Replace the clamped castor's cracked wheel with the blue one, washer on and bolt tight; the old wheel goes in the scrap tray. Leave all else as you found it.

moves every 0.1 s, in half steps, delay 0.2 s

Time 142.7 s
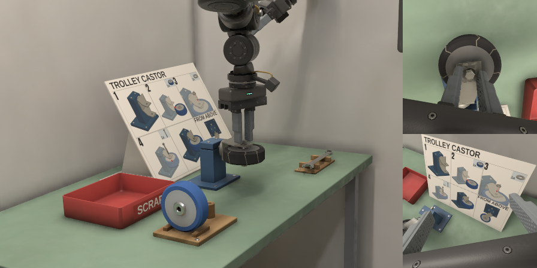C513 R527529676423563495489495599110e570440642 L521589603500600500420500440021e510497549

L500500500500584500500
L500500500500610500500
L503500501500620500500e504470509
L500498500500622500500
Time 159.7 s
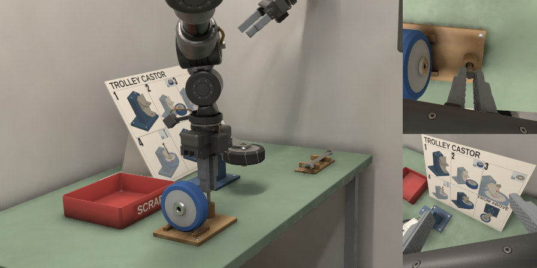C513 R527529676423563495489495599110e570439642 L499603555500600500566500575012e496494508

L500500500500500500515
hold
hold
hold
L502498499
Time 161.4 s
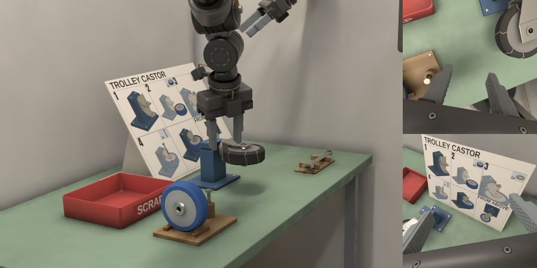C513 R527529676423563495489495599110e570440643 L511583576500595530592488537057e495484504

L535522568531536520500
L522516545522524513500
L511508523512510508500
L506504509505504502500
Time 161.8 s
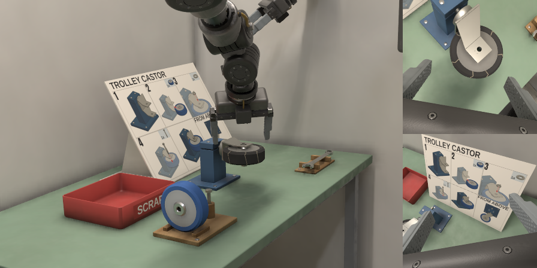C513 R527529676423563495489495599110e570439643 L520585593501585553600497503110e496495506

hold
hold
hold
L498510507
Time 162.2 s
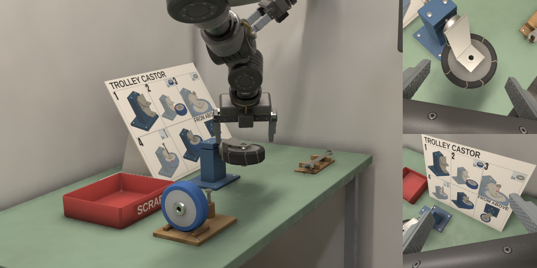C513 R527529676423563495489495599110e570439643 L521586596501582557600500497110e496498506

L500522515
L501538525
L500548532e510534535
L501548534e511532539
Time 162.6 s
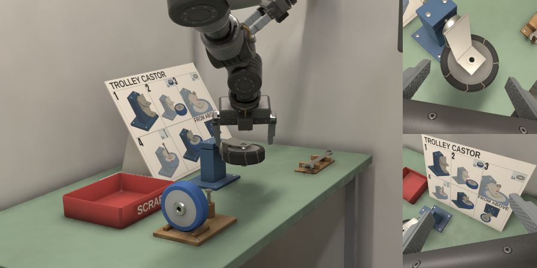C513 R527529676423563495489495599110e570439643 L521588598502582557600500498110e497500507

L501542530
L502530521
L501522514
hold
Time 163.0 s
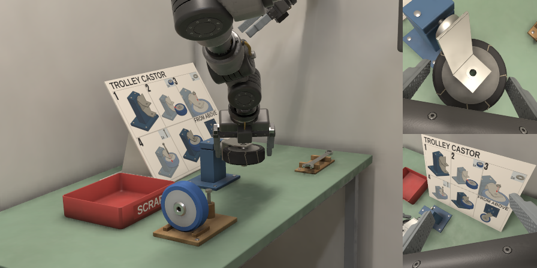C513 R527529676423563495489495599110e570439643 L521597604502582557600500497110e499506514

hold
L500500500
L500500500500500500460
L500500500500500500460
L502500499500500500460
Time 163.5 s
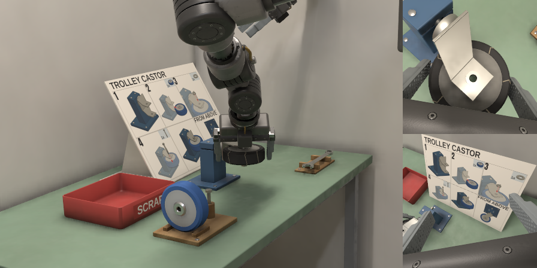C513 R527529676423563495489495599110e570439643 L521599605502582557600500498110e499508516

L500500500500500500490
L500500500500500500490
L500500500500500500490
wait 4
L509500494
L519500488
L534500478
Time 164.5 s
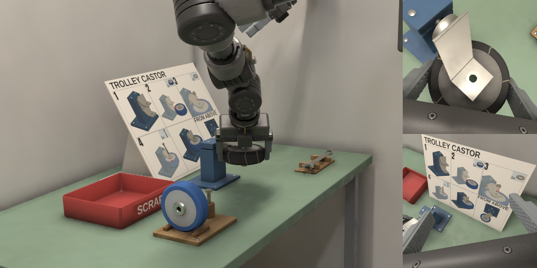C513 R527529676423563495489495599110e570439643 L521599605502582557600500498099e499508516

L543500472
L552498464
L554494462500498500500
L547474460500496500500
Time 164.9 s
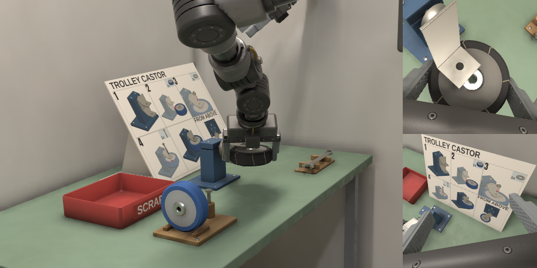C513 R527529676423563495489495599110e570439643 L526599602501582557600500498099e499509514

L531454460497492499500e490468487
L501430463496486500500e484440487
L470422467495480498500e485420489
L433430473495472498500
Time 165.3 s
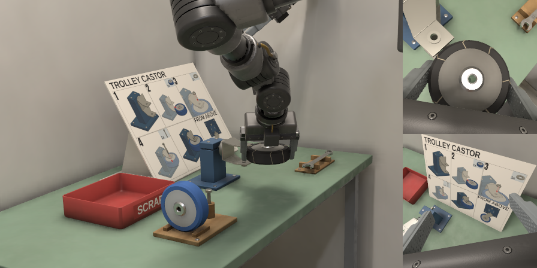C513 R527529676423563495489495599110e570439643 L535595594500582557600500500099e499509510

L406452475493468498500
L380474479493462498500
L362488482493458498500
L353496483496456500500e498474479
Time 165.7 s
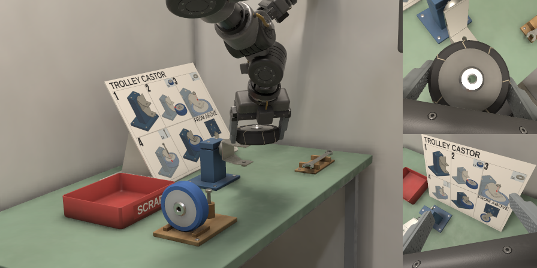C513 R527529676423563495489495599110e570439642 L525583589492584553599499517099e496495506

L352496485496456501500
L352500484499456503500
L354502485500456504500
L362510482502458506500
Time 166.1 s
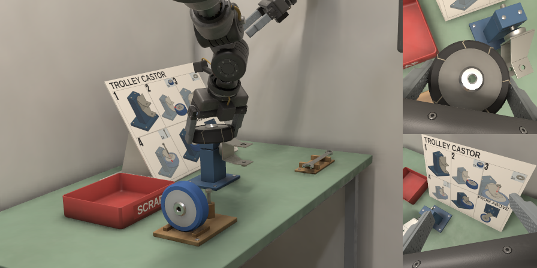C513 R527529676423563495489495599110e570439643 L498582585479586546590499543099e495490502

L369518483504460505500
L382532484504464505500e502526516
L392542487505466507500
L404552491505470507500
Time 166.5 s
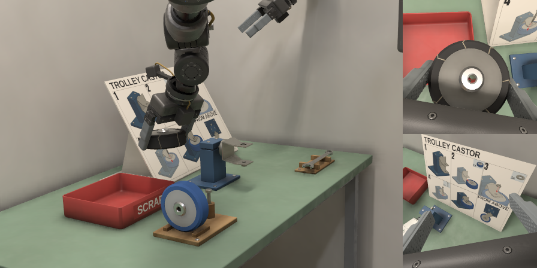C513 R527529676423563495489495599110e570439643 L471584582465585539575500566099e495492501

L415554491505474507500
L437544493504482505500
L459530495503488503500
L482514498
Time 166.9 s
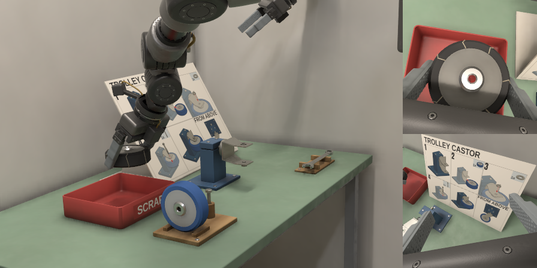C513 R527529676423563495489495599110e570439643 L452593580455583533560500580099e497500507

L496504500501498502500
hold
hold
hold
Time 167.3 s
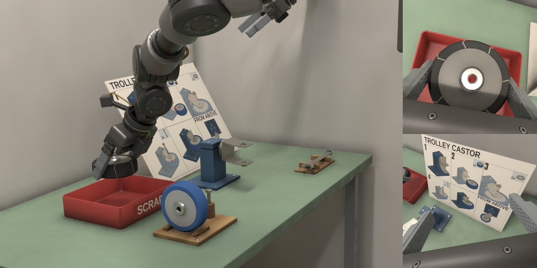C513 R527529676423563495489495599110e570439643 L446597580452582532555500583099e497504509

L504514500
L506530500
L511552500
L510564498
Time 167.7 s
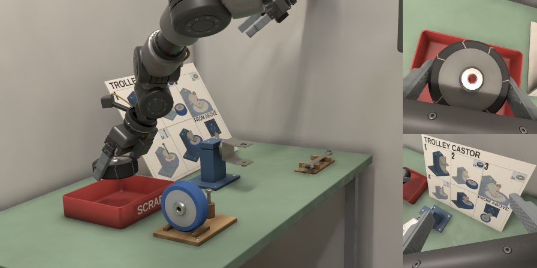C513 R527529676423563495489495599110e570439643 L446598580452582532555500584099e498504509

L508570499
L504566500
L502548499
L502530499
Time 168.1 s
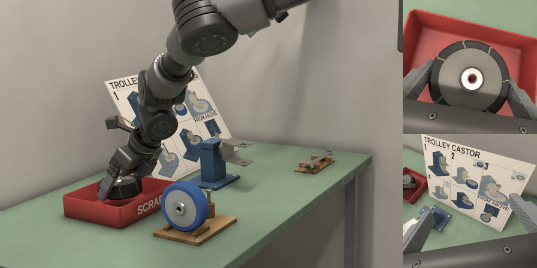C513 R527529676423563495489495599110e570439643 L448611579452582531555500583099e500513512

hold
L502502499
hold
hold
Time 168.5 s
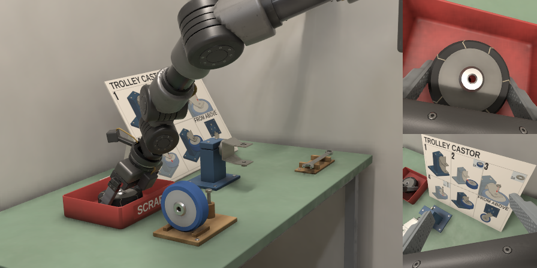C513 R527529676423563495489495599110e570439643 L448616579452582532555500583099e502518514

hold
L500500500500500500511
hold
hold
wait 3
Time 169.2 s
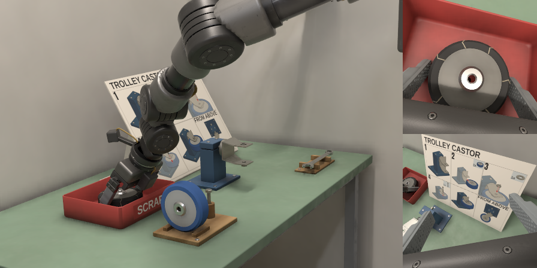C513 R527529676423563495489495599110e570439643 L448616579452582532555500583110e502518514

L504492499
L509476494
L515452490
L524430484e477440458
L530416477503498497500e476430449
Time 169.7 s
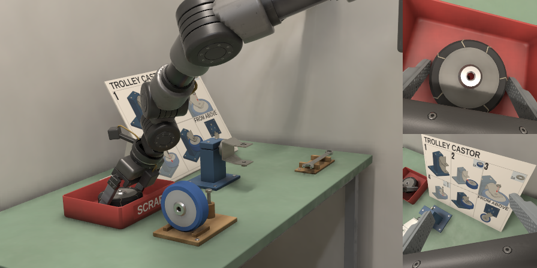C513 R527529676423563495489495599110e570439643 L449614579452582532555500584110e502517513

L532412472507492491500e480432439
L531418460513484478500
L533426448522474463500
L533434435529462448500
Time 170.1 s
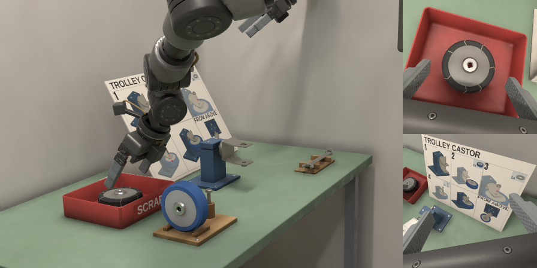C513 R527529676423563495489495599110e570439643 L454598574454582533552496585110e497505503

L533438427533454437500
L533440425533448431500
L534446422530448428500
L536458421524448426500
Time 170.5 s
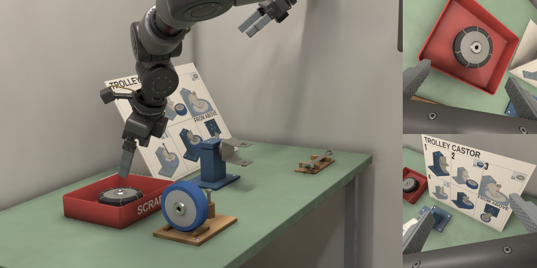C513 R527529676423563495489495599110e570439643 L461585562473588540523466591110e497497485

L536472421519448424500
L536488421515448423500
L536500421511448420500
L536510421507450420500e512514471
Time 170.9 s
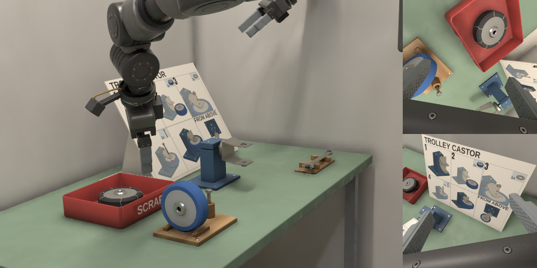C513 R527529676423563495489495599110e570439643 L467578548500587549472453584110e501495468

L534518424503454421500
L532526434497460428500
L530538450495468439500
L526550474496478457500
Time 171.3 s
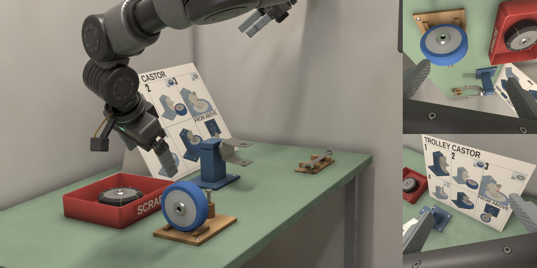C513 R527529676423563495489495599110e570440642 L473580533526578556429477566110e504498462

L525562497498486473500
L519560510499494487500
L513548512
L507528508
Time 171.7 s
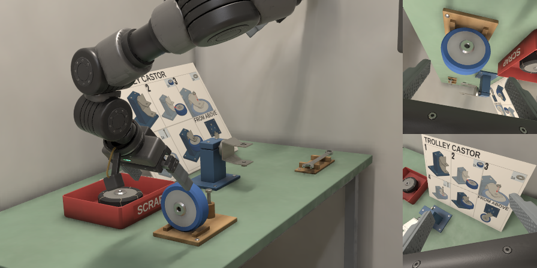C513 R527529676423563495489495599110e570439642 L478588528538571559417498556110e504505465

hold
hold
L500500500
hold
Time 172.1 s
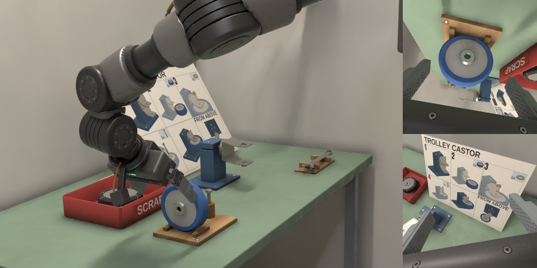C513 R527529676423563495489495599110e570439642 L480595530539571559416500555110e504509468

L501502502
L509508507
L519516514500498500500
L527532526
L534544536
L531548541
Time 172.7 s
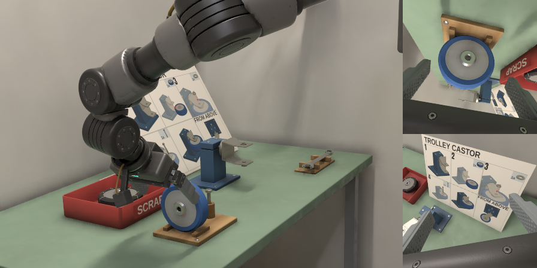C513 R527529676423563495489495599110e570439642 L481596531539571559416500555110e504511467

L525542535
L517532528
L514522518
L508512510
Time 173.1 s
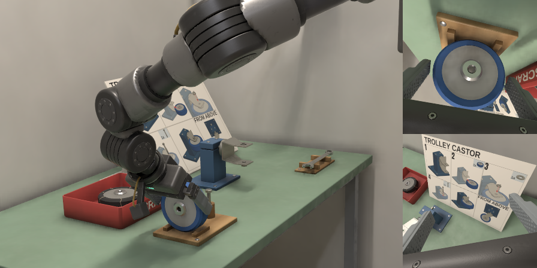C513 R527529676423563495489495599110e570439642 L487605538538570560416500554110e506517470

hold
hold
L500500500498500501460
L500500500498500501460
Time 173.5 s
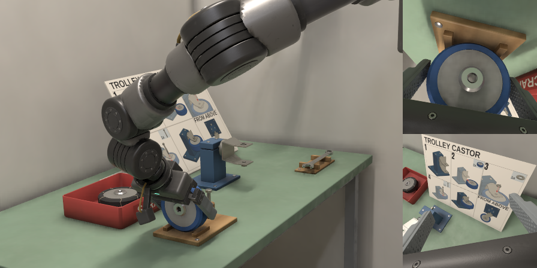C513 R527529676423563495489495599110e570439642 L488608540538571560416500554110e506519471

L500500500500500500460
L500498500500500500460
L498498501500500500490
L498500501500500500490
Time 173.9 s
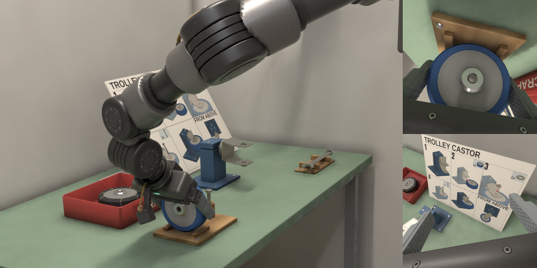C513 R527529676423563495489495599110e570439642 L489608540538571559416500554100e506519471

L500500500500500500490
hold
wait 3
L500482500
L500460500
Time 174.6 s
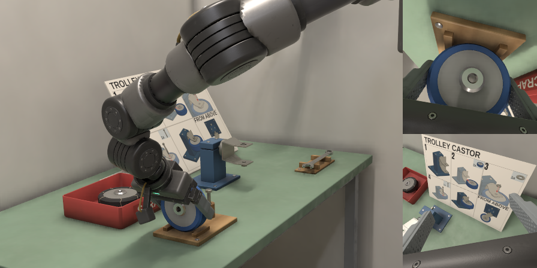C513 R527529676423563495489495599110e570439642 L488608540538571559416500554099e506519471

L499430503
L503414503503502501500
L513416512508510510500
L524430523514522525500e503462464
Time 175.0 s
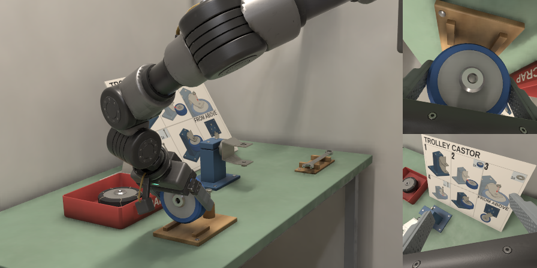C513 R527529676423563495489495599110e570439642 L488602540538571559416500554099e506516468

L540456542523538542500e506476472
L555478558530552559500e505488481
L568496570535564572500
L573500576536570580500
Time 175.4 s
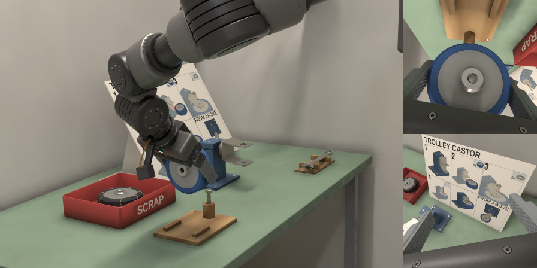C513 R527529676423563495489495599110e570439643 L492588544535572560425483564099e507509461

L577504579535574583500
L577504581534574586500
L577506581530574587500
L576506578528572586500
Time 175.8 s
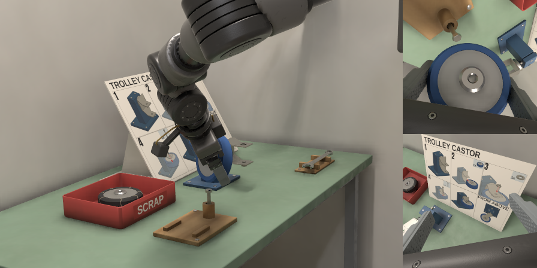C513 R527529676423563495489495599110e570439643 L505588558526573563478441578099e507510461

L574508578523572586500e488528556
L574510578521572586500e490532566
L570516578519570585500e493538574
L564526576515566582500
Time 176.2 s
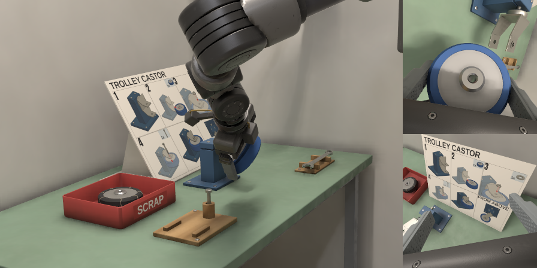C513 R527529676423563495489495599110e570439642 L520590573516573566550436559099e505516469

L557536572511562577500
L547538565508556570500
L533532550506542554500
L521524532503528535500
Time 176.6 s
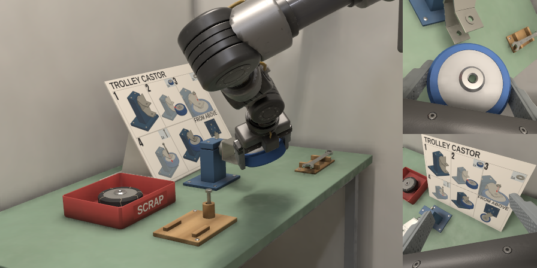C513 R527529676423563495489495599110e570439642 L532594588506572569594473520099e505524484

L511512517503514518500
hold
L500500500501500502500
L499498498
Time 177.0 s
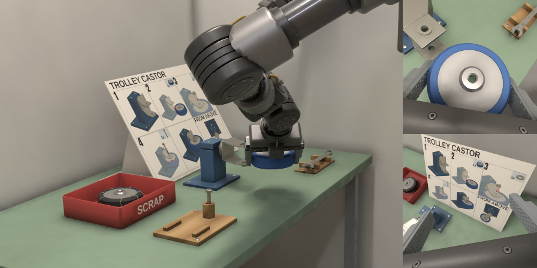C513 R527529676423563495489495599110e570439642 L537599595502571570600498499099e507530492

hold
hold
L493498505
L485498510
L469498521
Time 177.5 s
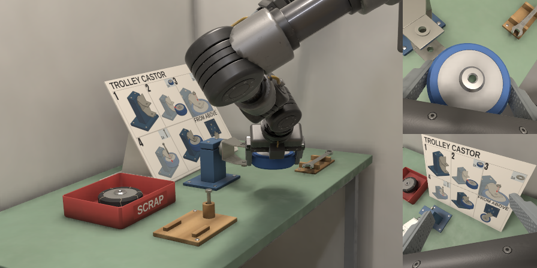C513 R527529676423563495489495599110e570439643 L537600596501571571600500498099e507530492

L461498526
L456498530
L461498526
L466498522
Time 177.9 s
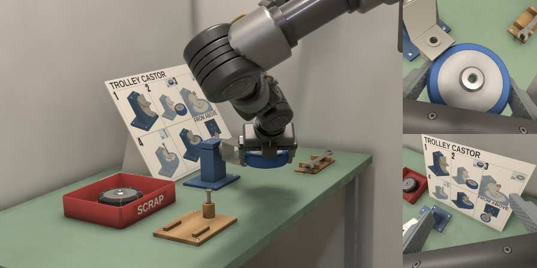C513 R527529676423563495489495599110e570439643 L532599599501571571600500498099e506529495

L471498518e493488516
L472498517e495490515
L462498524503498503500e496492517
L468502523
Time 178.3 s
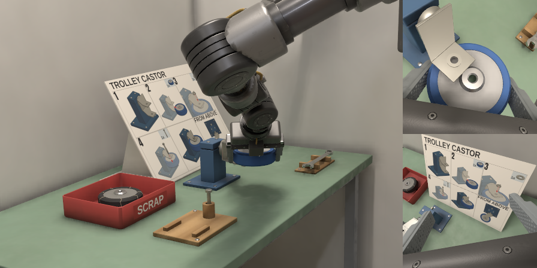C513 R528529676423563495489495599110e570439642 L527599603503571570600499497099e505527498

L483502511
hold
L499500498
hold
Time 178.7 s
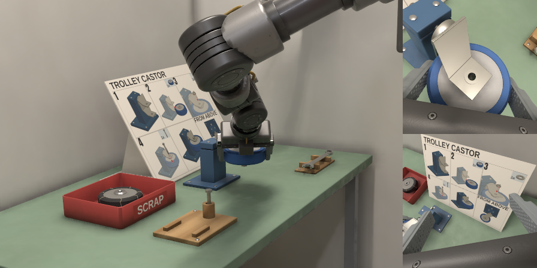C513 R527529676423564495489495599110e570439643 L521599607502570571600500498099e504526500

hold
hold
hold
L498500501
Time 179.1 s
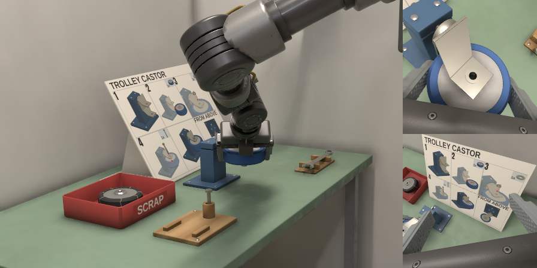C513 R527529676423563495489495599110e570439642 L521599607501570571600500498099e504526501

hold
L499500503
hold
hold
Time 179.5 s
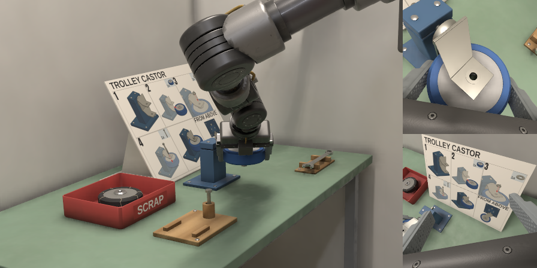C513 R527529676423563495489495599110e570439642 L521599607501570571600500498099e504526501

L500500500500500500511
hold
L500500500
hold
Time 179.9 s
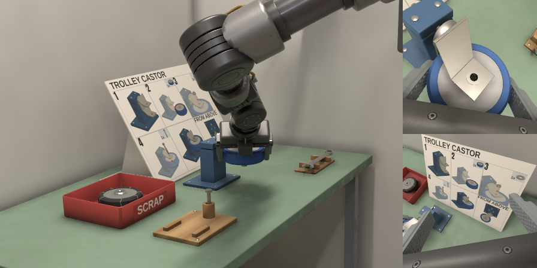C513 R527529676423563495489495599110e570439642 L521599607501570571600500498099e504526501

hold
hold
L500494496
L500484485
L498468468
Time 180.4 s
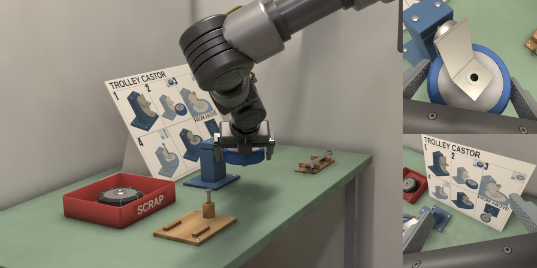C513 R527529676423563495489495599110e570439643 L521599607501570571600500498110e504526501

L497454449497498499500
L492448436491494495500
L485452429482486488500
L472460423470476479460
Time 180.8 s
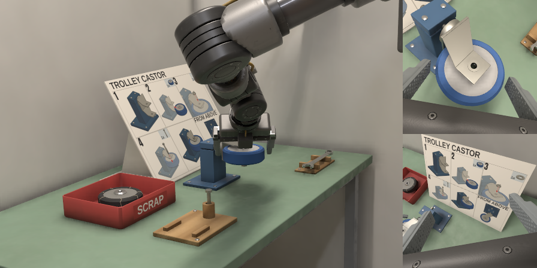C513 R527529676423563495489495599110e570439643 L521593600501571571600500499110e503522495

L461468419459464473460
L453478413452456472460e477410518
L452486411448452473460e481418527
L451498410448450478460
